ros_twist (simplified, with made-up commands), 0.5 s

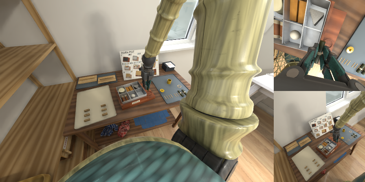R 537 -403 152, 0 -1 -100, -16 -99 1, 16. Head -33 46. Camera 118 -44 652, 59 -38 -72, -54 -84 0

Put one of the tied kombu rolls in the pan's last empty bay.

twist: {linear: {x: 0.035, y: 0.074, z: -0.054}, angular: {x: 0.00, y: 0.00, z: 0.01}}
gripper: {position: 0.015}
head: {pan: 0.00, tilt: 0.00}
